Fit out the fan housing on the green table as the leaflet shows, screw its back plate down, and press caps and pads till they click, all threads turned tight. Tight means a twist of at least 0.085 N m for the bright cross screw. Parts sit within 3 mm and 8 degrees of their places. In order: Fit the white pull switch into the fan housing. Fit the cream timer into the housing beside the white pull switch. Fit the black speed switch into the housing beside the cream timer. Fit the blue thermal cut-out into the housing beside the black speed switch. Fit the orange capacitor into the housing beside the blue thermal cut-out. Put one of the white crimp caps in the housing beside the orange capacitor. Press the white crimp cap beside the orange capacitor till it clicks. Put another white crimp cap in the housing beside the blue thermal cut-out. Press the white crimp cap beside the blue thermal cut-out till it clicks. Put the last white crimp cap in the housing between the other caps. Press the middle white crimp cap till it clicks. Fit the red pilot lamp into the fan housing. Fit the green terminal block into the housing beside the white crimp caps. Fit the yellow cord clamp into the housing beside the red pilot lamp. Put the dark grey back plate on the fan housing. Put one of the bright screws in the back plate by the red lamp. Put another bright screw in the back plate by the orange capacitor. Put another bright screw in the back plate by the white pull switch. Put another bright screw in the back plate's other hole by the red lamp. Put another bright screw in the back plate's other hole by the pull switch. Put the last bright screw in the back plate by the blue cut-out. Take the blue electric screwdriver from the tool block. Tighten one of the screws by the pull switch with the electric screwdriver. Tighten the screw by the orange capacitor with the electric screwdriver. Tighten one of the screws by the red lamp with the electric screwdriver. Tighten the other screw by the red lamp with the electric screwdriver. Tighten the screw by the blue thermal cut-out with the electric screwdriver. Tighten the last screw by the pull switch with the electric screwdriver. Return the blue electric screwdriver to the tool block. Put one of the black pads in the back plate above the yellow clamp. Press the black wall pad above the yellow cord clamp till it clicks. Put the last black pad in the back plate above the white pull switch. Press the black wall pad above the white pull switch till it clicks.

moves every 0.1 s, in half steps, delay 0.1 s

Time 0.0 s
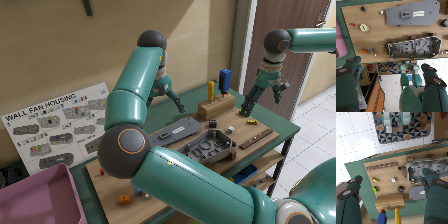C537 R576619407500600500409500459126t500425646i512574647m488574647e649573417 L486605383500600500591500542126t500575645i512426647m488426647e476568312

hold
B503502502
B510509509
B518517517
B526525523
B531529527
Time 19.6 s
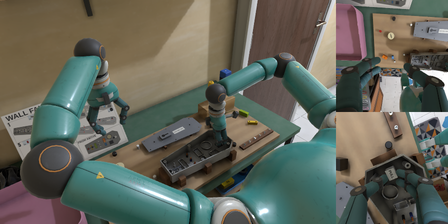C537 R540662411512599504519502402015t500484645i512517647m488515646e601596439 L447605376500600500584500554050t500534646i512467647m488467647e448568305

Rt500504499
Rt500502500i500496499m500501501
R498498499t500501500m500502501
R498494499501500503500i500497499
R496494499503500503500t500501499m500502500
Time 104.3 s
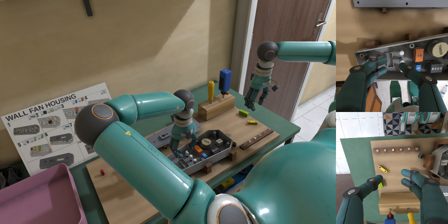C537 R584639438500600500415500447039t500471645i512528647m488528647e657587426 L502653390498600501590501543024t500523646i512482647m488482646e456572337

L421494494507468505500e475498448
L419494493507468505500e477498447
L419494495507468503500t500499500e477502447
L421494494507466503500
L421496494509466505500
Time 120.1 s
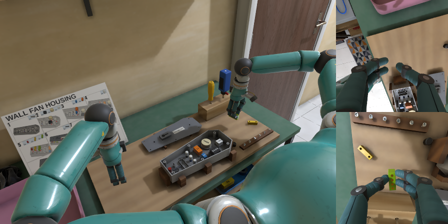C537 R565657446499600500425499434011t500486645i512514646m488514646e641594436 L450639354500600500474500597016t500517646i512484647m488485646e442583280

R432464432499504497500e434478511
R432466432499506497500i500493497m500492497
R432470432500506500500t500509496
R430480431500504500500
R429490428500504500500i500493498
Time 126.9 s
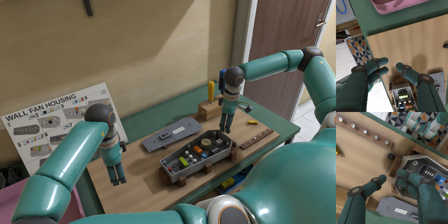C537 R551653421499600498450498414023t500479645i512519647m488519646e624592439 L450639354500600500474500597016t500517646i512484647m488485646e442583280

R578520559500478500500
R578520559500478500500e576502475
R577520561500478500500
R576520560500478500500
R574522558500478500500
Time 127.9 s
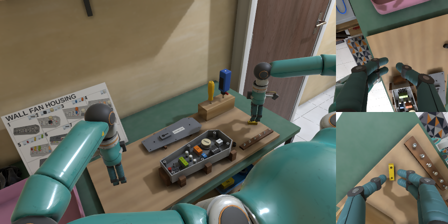C537 R590667450500600498485498401023t500479645i512519647m488519646e659595427 L450639354500600500474500597016t500517646i512484647m488485646e442583280

R498508499
hold
hold
hold
R500506500
R498514499
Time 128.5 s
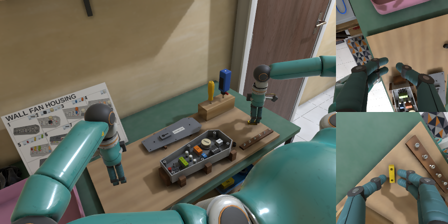C537 R590668450500600497485497401023t500479645i512519647m488519646e659596427 L450639354500600500474500597016t500517646i512484647m488485646e442583280

R498518499
R500516500
R500510500
R500504500
hold
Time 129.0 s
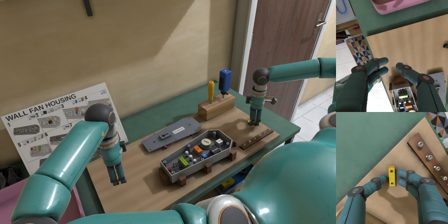C537 R589672450500600497485497401023t500479645i512519647m488519646e658597428 L450639354500600500474500597016t500517646i512484647m488485646e442583280

hold
Rt500505500i500495500m500495500
hold
Ri500495500
Ri500498500m500498500
Rt500507497i500495498m500495498
Rt500503500i500497500m500497500
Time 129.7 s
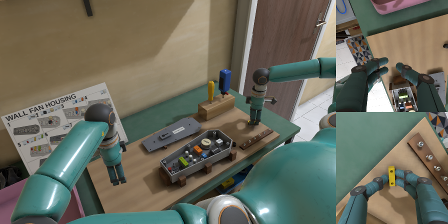C537 R589672450500600497485497401013t500484645i512515647m488515646e658597428 L450639354500600500474500597016t500517646i512484647m488485646e442583280

Rt500506498i500495498m500495498
Rt500512495i500490496m500490496
Rt500518491i500486494m500486494
Rt500515492i500488495m500488495
Rt500514494
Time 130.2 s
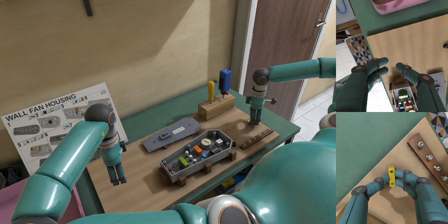C537 R589672450500600497485497401008t500487644i512512646m488512646e658597428 L450639354500600500474500597016t500517646i512484647m488485646e442583280

Rm500489496
Rt500514494
hold
hold
R500482500
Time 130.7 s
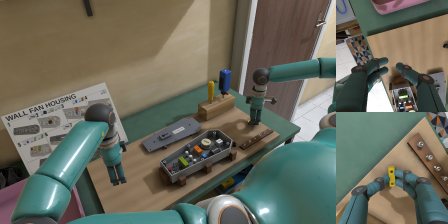C537 R589672450500600497485497401008t500487644i512512646m488512646e658597428 L450639354500600500474500597016t500517646i512484647m488485646e442583280

R495464496500502500500t500513494i500489496
R470460478500508500500
R443464459498516499500e465490519
R426466447498520499500m500490496e447490527
R419466442498520499500e437492530
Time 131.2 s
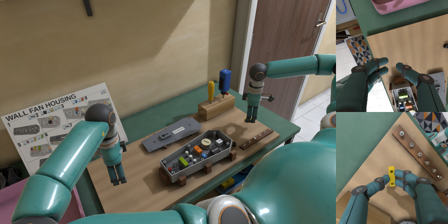C537 R581663444499600497477497403008t500487644i512512646m488512646e655595430 L450639354500600500474500597016t500517646i512484647m488485646e442583280

R417468441499522502500e429492529
R416468439497522501500
R416468439497522501500
R417468441497522501500
R415468441497522501500e408482512
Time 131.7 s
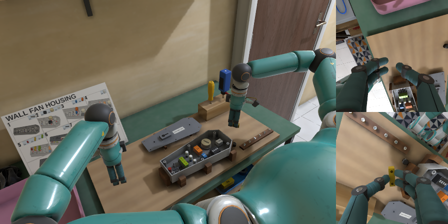C537 R560655429498600496459496409008t500487644i512512646m488512646e635593437 L450639354499600500474500597016t500517646i512484647m488485646e442583280

R415474441499522502500
R414484438499522502500t500512495i500490496
R414494438497522501500
R412506437497524501500e399492490
R412512437499524502500
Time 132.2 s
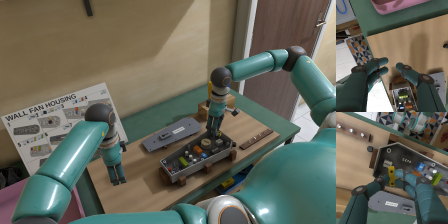C537 R534650411497600495439494421008t500487644i512512646m488512646e609590439 L450639354499600500474500597016t500517646i512484647m488485646e442583280

R414516438499522502500
R415518436499522502500
R416516439499522502500
R414516438499522502500e410504460
R418516439499522502500e415500453
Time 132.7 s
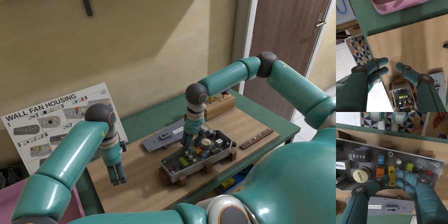C537 R513654395496600496425494434008t500487644i512512646m488512646e581591432 L450639354499600500474500597016t500517646i512484647m488485646e442583280

R424516446499520502500e426504453
R445518460499514502500
R468520477499508502500
R488512491499504502500
R498504499
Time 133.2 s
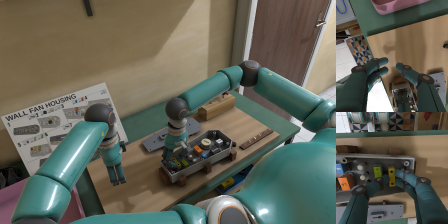C537 R495659383494600496416493447008t500487644i512512646m488512646e564593421 L450639354500600500474500597016t500517646i512484647m488485646e442584280

hold
R500500500
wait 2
R499504502499500502500
R499506504
R499508504497500501500
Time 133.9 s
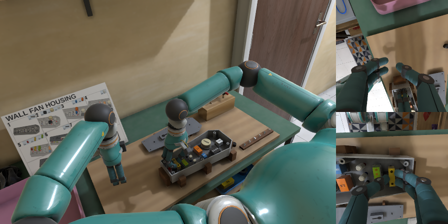C537 R495659383493600496416492447008t500487644i512512646m488512646e564593421 L450639354500600500474500597016t500517646i512484647m488485646e442584280

R497508501
R498508499
R501510498
R500510500
R500510500
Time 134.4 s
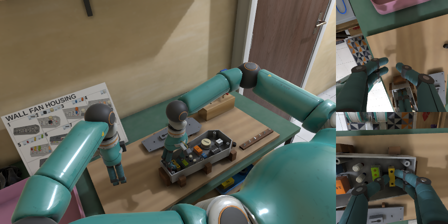C537 R495662383493600495416491447008t500487644i512512646m488512646e564595422 L450639354500600500474500597016t500517646i512484647m488485646e442584280

hold
hold
R500500500
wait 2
Rt500506497i500495498m500495498
Rt500499500i500499500m500499500
Rt500498500i500502500m500502500
Rt500498500i500502500
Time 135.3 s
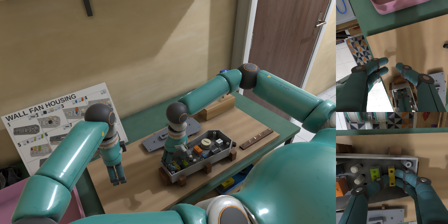C537 R495663383493600495416491447009t500486645i512512646m488512646e564596422 L450639354500600500474500597016t500517646i512484647m488485646e442584280

Ri500502500m500502500
hold
hold
Rt500499500i500501500m500501500
R500496500i500502500m500502500
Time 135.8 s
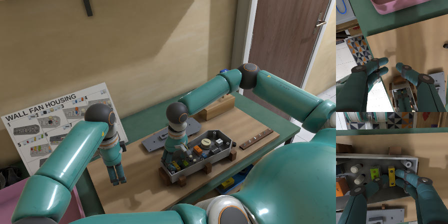C537 R495663383493600495416491447013t500484645i512515646m488515646e564596422 L450639354500600500474500597016t500517646i512484647m488485646e442584280

R500490500t500498501
R500484500
R500482500m500501501
R500486500
R500492500
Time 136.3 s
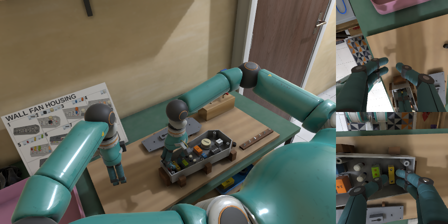C537 R495661383493600495416491447017t500482645i512516646m488516646e564595422 L450639354500600500474500597016t500517646i512484647m488485646e442584280

hold
hold
hold
R500484500t500492500i500509501m500508500
R499468502500502500500t500487500i500513501m500513500
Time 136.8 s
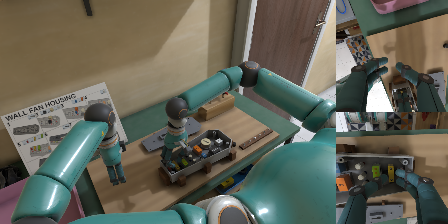C537 R495659383493600495416491447018t500482646i512517646m488517647e564594422 L450639354500600500474500597016t500517646i512484647m488485646e442584280

R498470512500512500500i500512500
R495482524501522498500e507484498
R494492532501530498500e506486500
R493498536501532498500e504494501
R492500538501534498500e502496501
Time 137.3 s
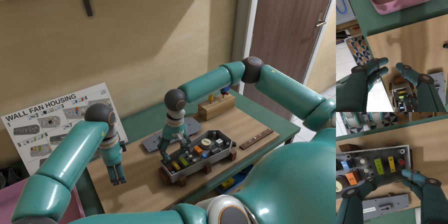C537 R494653388493600496409492460043t500469646i512529646m488530647e565590422 L450639354500600500474500597016t500517646i512484647m488485646e442583280

R493500540501536498500
R494500538501536498500
R492502538499536497500
R492502538499534497500
R493504540501534496500
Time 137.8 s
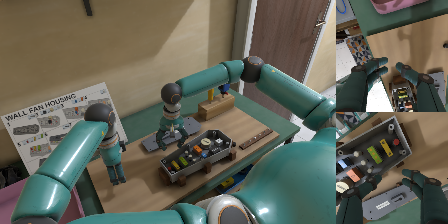C537 R492653399494600498400494496043t500469646i512530646m488530647e566590422 L450639354500600500474500597016t500517646i512484647m488485646e442583280

R492502540501536498500
R492504538501536498500
R492506538501536498500
R492506538501536498500e494500498
R492506538501534498500e495500496
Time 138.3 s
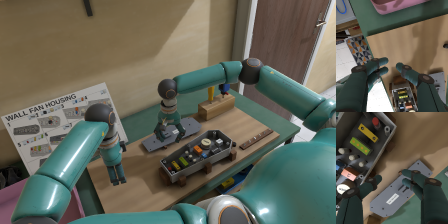C537 R490654410496600500405496530043t500469646i512530646m488530647e566591422 L450639354500600500474500597016t500517646i512484647m488485646e442583280

R492506540501534498500e493504495
R492508540499534497500e491508495
R492510540499536497500
R492510538500536500500
R492512538500534500500
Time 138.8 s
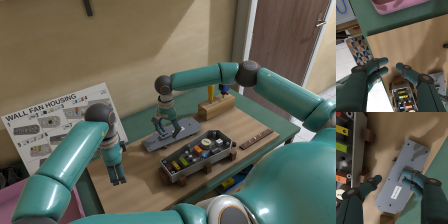C537 R488657421499600500420499560043t500469646i512530646m488530647e563593421 L450639354500600500474500597016t500517646i512484647m488485646e442583280

R492512540501534498500
R492512540501534498500
R493510536501534498500
R495514530501528498500
R496524518500516500500
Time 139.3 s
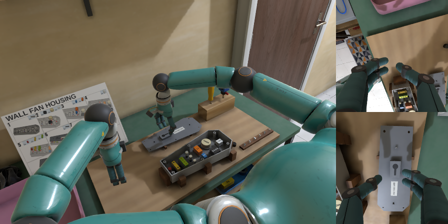C537 R486660431500600500443500582043t500469646i512530646m488530647e560597419 L450639354500600500474500597016t500517646i512484647m488485646e442583280

R498532506
R499522502
R500508500500500500500
hold
hold
hold
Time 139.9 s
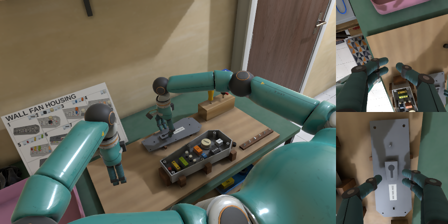C537 R486665433500600500447500585043t500469646i512530646m488530647e558601418 L450639354500600500474500597016t500517646i512484647m488485646e442583280

R500508500
R503514499
R503518499
R500516500
R500512500
hold
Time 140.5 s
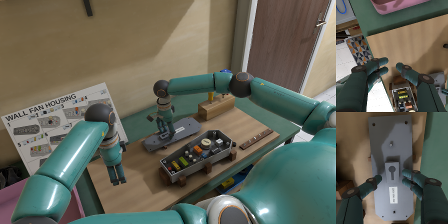C537 R486668433500600500447500585043t500469646i512530646m488530647e559603419 L450639354500600500474500597016t500517646i512484647m488485646e442583280

hold
hold
Rt500505500i500495500m500494500
hold
Rt500505500
Rt500505500i500495500m500494500
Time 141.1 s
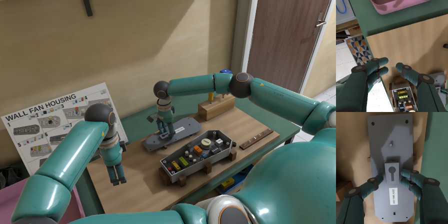C537 R486669433500600500447500585035t500473646i512526646m488526647e559603419 L450639354500600500474500597016t500517646i512484647m488485646e442583280

Rt500505500i500496500m500494500
Rt500505500i500496500m500494500
Rt500505500i500496500m500499499
Rt500500499i500495500m500499499
Rt500511496i500493498m500490497
Rt500522490i500485494m500481493
Rt500531485i500479491m500475490
hold
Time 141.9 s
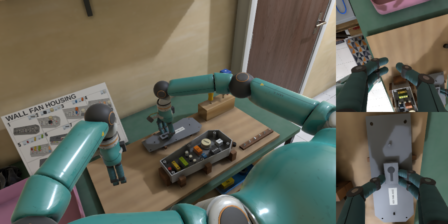C537 R486669433500600500447500585025t500478645i512520646m488520647e559603419 L450639354500600500474500597016t500517646i512484647m488485646e442583280

hold
Rt500528487
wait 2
R500484500e495484496
R500466500
R498452499
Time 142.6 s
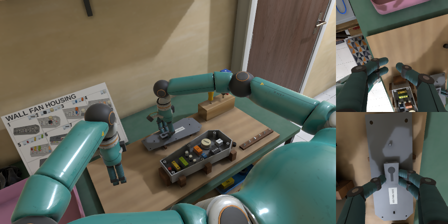C537 R486667433500600500447500585024t500479645i512520646m488520646e559602418 L450639354500600500474500597016t500517646i512484647m488485646e442583280

R501448496
R515450478
R530460454
R542470433e544454525 Le500500500
R548476422e545456521
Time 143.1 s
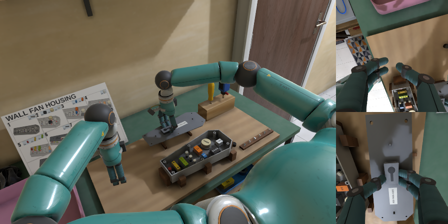C537 R490654426500600500447500585024t500479645i512520646m488520646e563593421 L450639354500600500474500597016t500517646i512484647m488485646e442583280

R552480419e539462517
R552486419e534470513
R552492419e528470506
R551498421
R546500428
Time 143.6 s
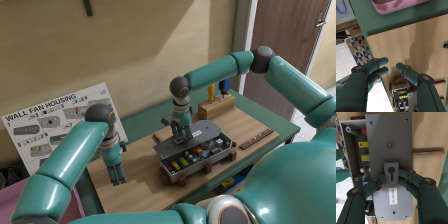C537 R504651403500600501447499585024t500479645i512520646m488520646e574583425 L450639354500600500474500597016t500517646i512484647m488485646e442583280

R537502441
R522512463
R507518486
R501514496
hold
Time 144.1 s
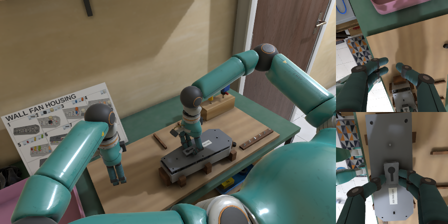C537 R511653393500600500447500585024t500479645i512520646m488520646e576581425 L450639354500600500474500597016t500517646i512484647m488485646e442583280

hold
hold
Ri500479491
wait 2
R500500500501500498500
R499502502503500499500
R497502501504500500500
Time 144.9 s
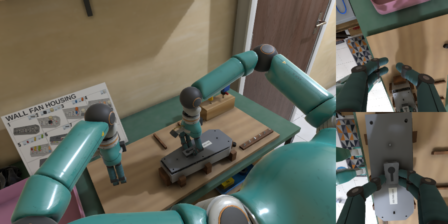C537 R511654393501600500447500585024t500479645i512520646m488520646e576581425 L450639354500600500474500597016t500517646i512484647m488485646e442583280

R498502499504500500500
R498504499
R500506500
hold
R500502500
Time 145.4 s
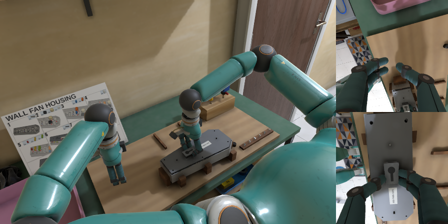C537 R510655393501600503447498585024t500479645i512520646m488520646e575581425 L450639354500600500474500597016t500517646i512484647m488485646e442583280

hold
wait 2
R501500498
R501502498
R501506498501500498500
R500508500
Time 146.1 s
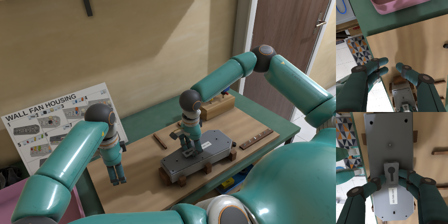C537 R510655392501600503447498585024t500479645i512520646m488520646e575581425 L450639354500600500474500597016t500517646i512484647m488485646e442583280

hold
hold
hold
R500494500
R500490500
R500492500
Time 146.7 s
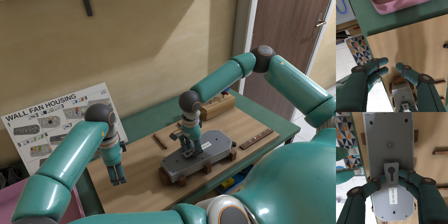C537 R510656393501600503447498585024t500479645i512520646m488520646e574582425 L450639354500600500474500597016t500517646i512484647m488485646e442583280

R500496500
hold
R500498500
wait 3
R500502500
R500506500
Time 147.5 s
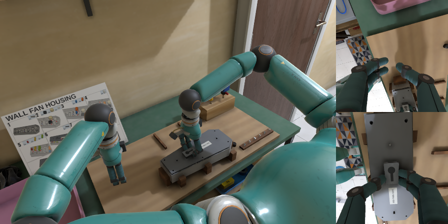C537 R510655393501600503447498585024t500479645i512520646m488520646e574581424 L450639354500600500474500597016t500517646i512484647m488485646e442583280

R500508500
R500508500
hold
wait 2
R500496500
R500492500
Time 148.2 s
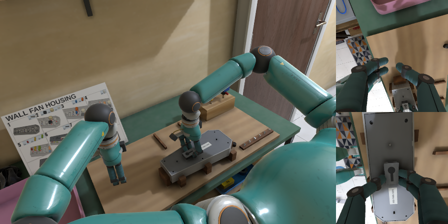C537 R510656393501600503447498585024t500479645i512520646m488520646e574582425 L450639354500600500474500597016t500517646i512484647m488485646e442583280

R500492500e501490496
R500494500
hold
hold
hold
R500502500i500478490m500477491
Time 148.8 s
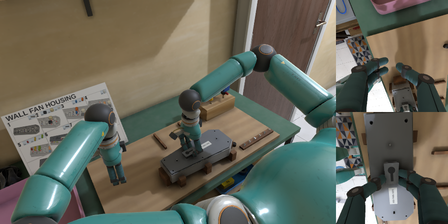C537 R510655393501600503447498585024t500479645i512520646m488520646e574581424 L450639354500600500474500597016t500517646i512484647m488485646e442583280

R500504500
R500508500
R500508500
hold
hold
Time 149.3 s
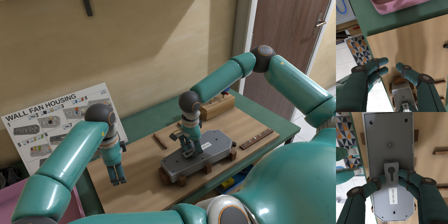C537 R510656393501600503447498585025t500479645i512521646m488521647e574581424 L450639354500600500474500597016t500517646i512484647m488485646e442583280

hold
Rt500515494i500488496m500488496
Rt500501500i500499500m500499500
Rt500498500i500501500m500501500
Rt500497500i500502500m500503500
Rt500497500i500503500m500503500
Rt500494500i500507500m500507500
Rt500494500
Ri500504500
Rt500496500
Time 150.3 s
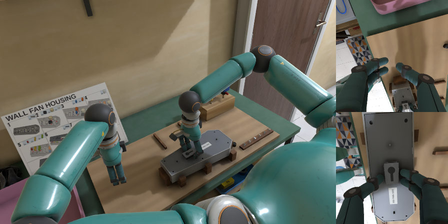C537 R510656393501600503447498585038t500472645i512527646m488527647e574581424 L450639354500600500474500597016t500517646i512484647m488485646e442583280

Rt500499501
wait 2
R500502500
hold
R500498500
R500492500
R500486500
R500480500
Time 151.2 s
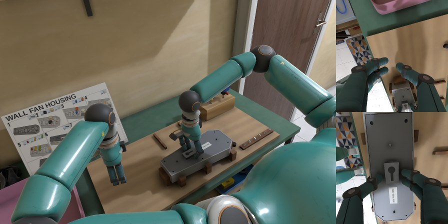C537 R510656393501600503447498585042t500470646i512528646m488529647e574581424 L450639354500600500474500597016t500517646i512484647m488485646e442583280

R500484500
R500492500
hold
hold
hold
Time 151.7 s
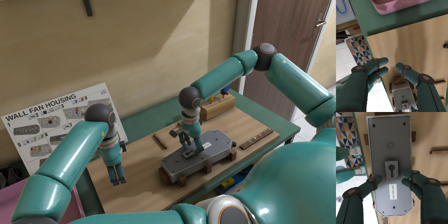C537 R511652392501600503447498585042t500470646i512528646m488529647e575580424 L450639354500600500474500597016t500517646i512484647m488485646e442583280

R506490502500498500500t500510500i500493501m500491500
R517480506500494500500t500513500i500489501m500487500
R545484517500486500500t500513499i500489500
R573494527500480500500t500507500i500494500m500494500e572490531
R588498533499476502500t500501499e589494536
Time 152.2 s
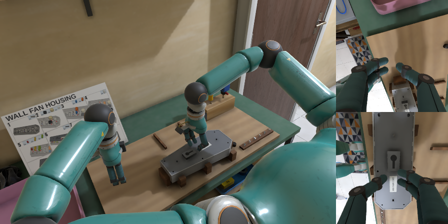C537 R517650395501600503441498580019t500482646i512519647m488518647e580578426 L450639354500600500474500597016t500517646i512484647m488485646e442583280

R592498534499472502500t500505498i500496498m500496498e596500534
R592502534498472499500t500501500i500497500m500497500e600504529
R594506535498472499500t500505499i500497499m500496499
R594510535500472500500t500508497i500494498m500494498
R592512533500474500500t500499500i500499500m500500501
